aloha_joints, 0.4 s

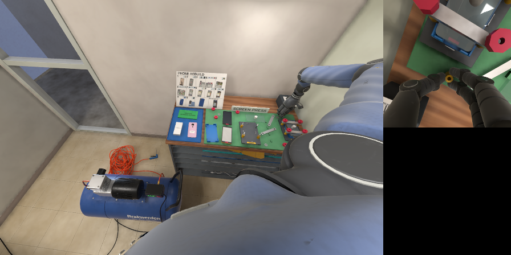R joints 68 79 -107 50 -56 19 -12, 468 -1058 39, 0 -1 -100, 17 99 -1, 4, tips 0 -14 176, 15 14 178, -15 12 178. Torso joints 930. Base. Head -28 52. Camera 121 -48 878, 54 -28 -79, -47 -88 -1
[1.185, 1.382, -1.869, 0.880, -0.970, 0.338, -0.209, 0.03, 0.000, -0.014, 0.176, 0.015, 0.014, 0.178, -0.015, 0.012, 0.178, 0.930, 0.000, 0.000, 0.000, -0.488, 0.907]

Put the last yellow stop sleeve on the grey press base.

[1.230, 1.422, -1.845, 0.927, -1.019, 0.304, -0.217, 0.00, 0.000, -0.006, 0.173, 0.015, 0.007, 0.176, -0.015, 0.006, 0.175, 0.930, 0.000, 0.000, 0.000, -0.487, 0.907]
